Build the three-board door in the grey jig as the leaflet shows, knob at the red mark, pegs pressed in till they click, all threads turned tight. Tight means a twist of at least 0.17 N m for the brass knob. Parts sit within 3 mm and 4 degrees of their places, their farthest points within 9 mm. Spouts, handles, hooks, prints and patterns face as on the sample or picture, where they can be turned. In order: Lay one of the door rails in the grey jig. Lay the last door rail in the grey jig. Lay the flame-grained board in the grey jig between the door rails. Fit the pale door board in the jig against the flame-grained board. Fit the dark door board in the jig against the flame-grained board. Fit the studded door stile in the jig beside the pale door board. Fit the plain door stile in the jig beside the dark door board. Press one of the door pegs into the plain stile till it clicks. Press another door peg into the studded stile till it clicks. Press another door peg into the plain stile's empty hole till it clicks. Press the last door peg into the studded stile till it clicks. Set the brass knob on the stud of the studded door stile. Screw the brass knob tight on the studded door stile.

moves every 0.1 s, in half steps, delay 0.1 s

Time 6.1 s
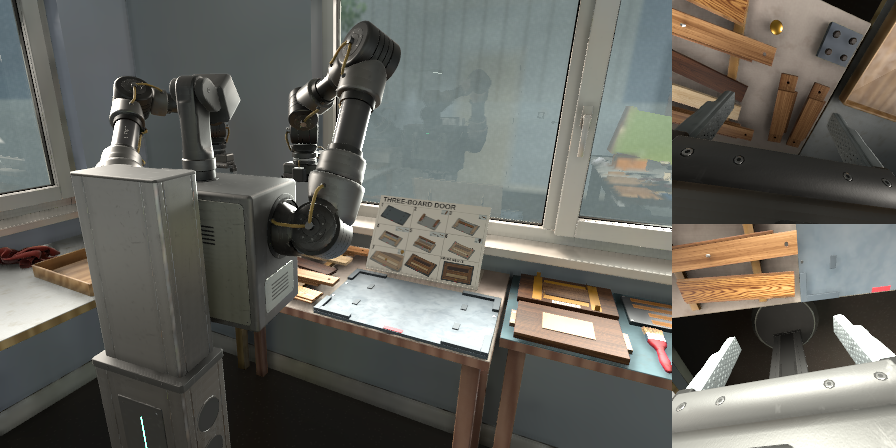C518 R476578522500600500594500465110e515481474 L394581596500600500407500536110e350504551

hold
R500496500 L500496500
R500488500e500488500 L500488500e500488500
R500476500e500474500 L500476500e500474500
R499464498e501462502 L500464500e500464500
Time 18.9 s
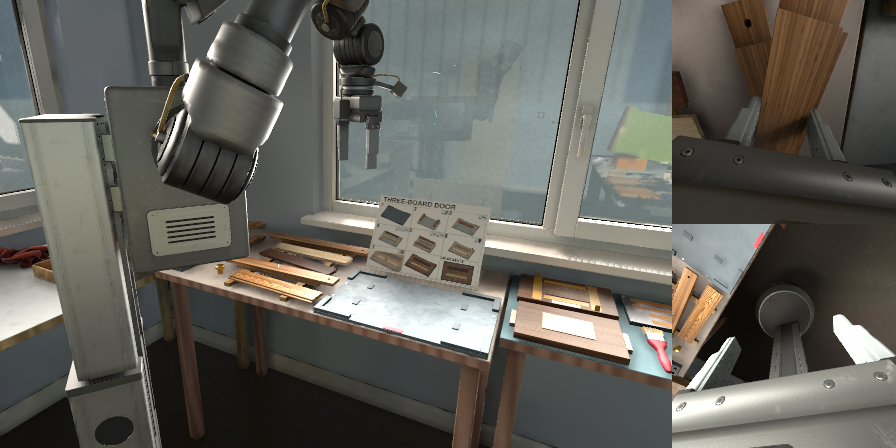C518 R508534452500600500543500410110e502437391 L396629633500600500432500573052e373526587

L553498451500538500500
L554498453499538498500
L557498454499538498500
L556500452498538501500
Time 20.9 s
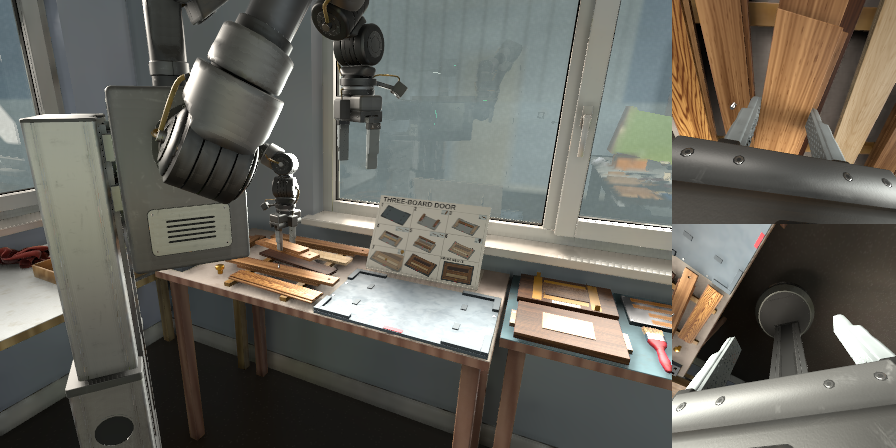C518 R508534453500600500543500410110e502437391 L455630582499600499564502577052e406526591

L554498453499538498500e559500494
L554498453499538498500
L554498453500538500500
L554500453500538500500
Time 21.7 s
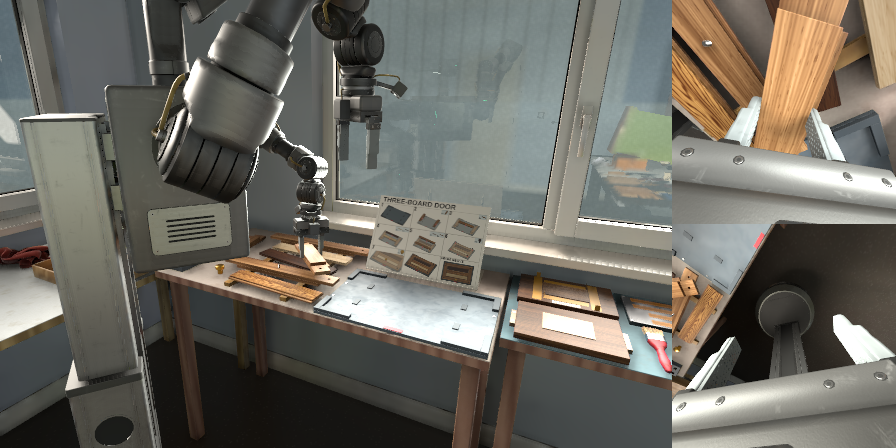C518 R508534452500600500543500410110e502437391 L478630562499600498596501529052e433527586

L554500453499538498500
L555498455499538498500
L554496453499538498500
L554498453499538498500
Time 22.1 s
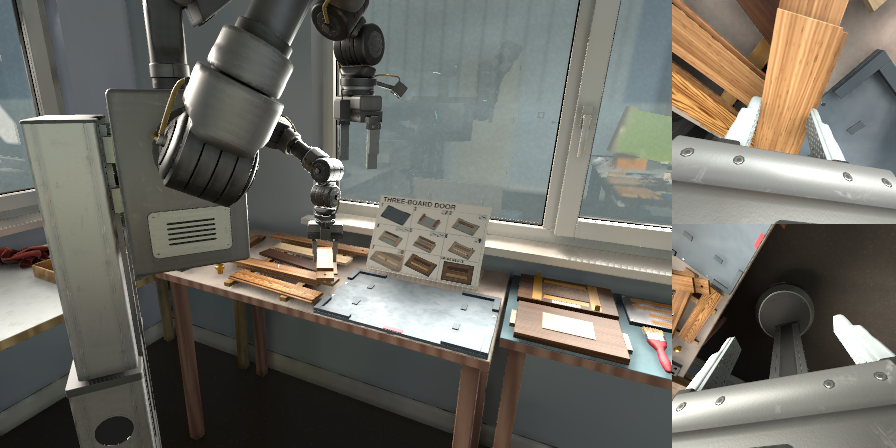C518 R509534452500600500543500410110e502438390 L490630552499600498600501501052e448527580

L554502453499536498500
L554508453499536498500
L551518457499536498500
L547528462499532498500e554514453
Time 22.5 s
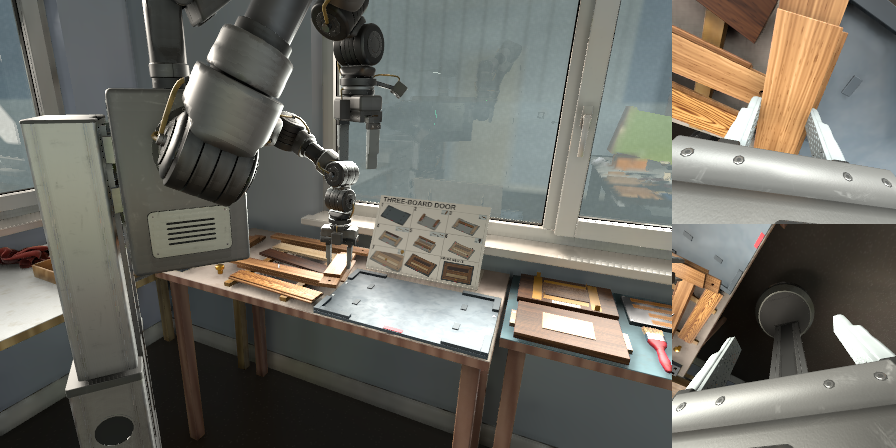C518 R508534452500600500543500410110e502438390 L502631541499600497596500473052e460528571

Re505496501 L533536469500524500500
L518542483502514499500
L506536494
L502514499499500498500
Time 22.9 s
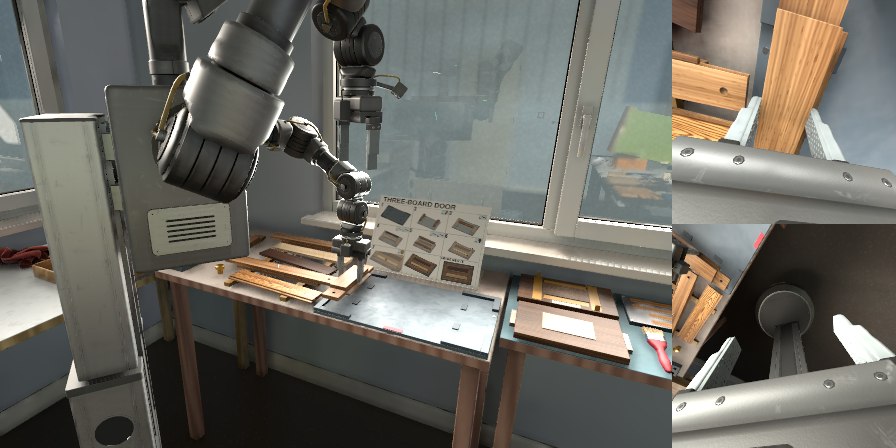C518 R509535452500600500543500410110e503437391 L509639535498600498590501455052e469533563

hold
hold
hold
hold
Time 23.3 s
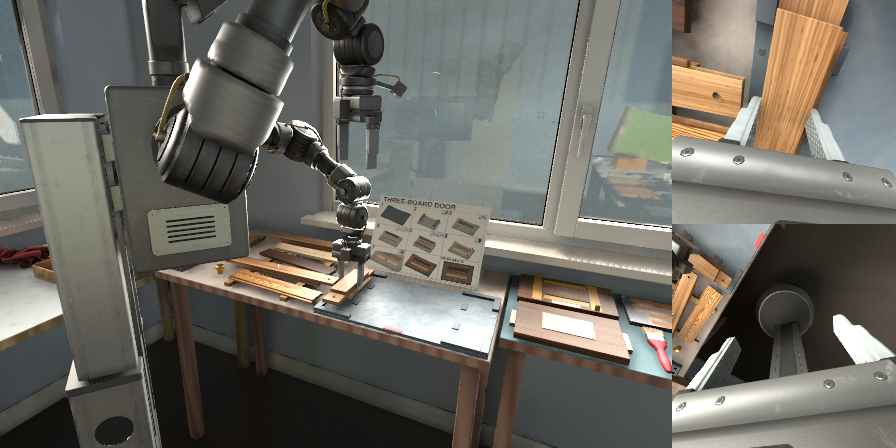C518 R508534452500600500543500410110e502437391 L509640535499600497589500455052e469534563

L502508499
L502518499499500503500
L502514503
L505504509500500500500
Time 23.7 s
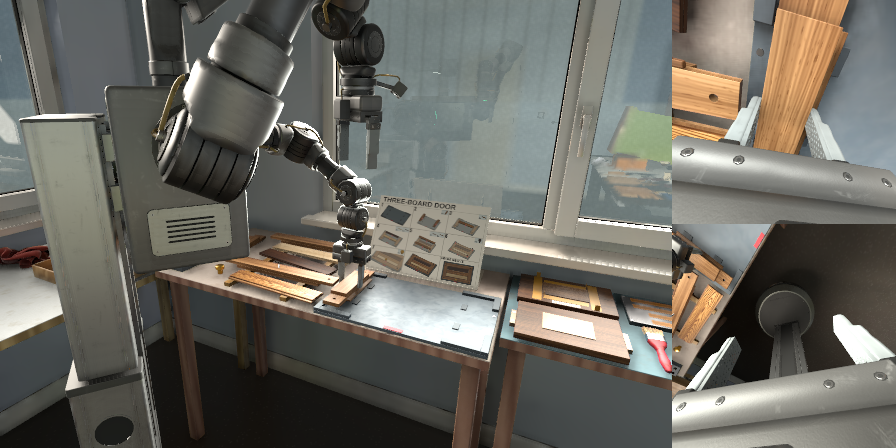C518 R508534452500600500543500410110e502437391 L510643535498600497589500455052e469536562

L504502507505500497500
L500502504507500496500
L496502505
L491500505503500498500
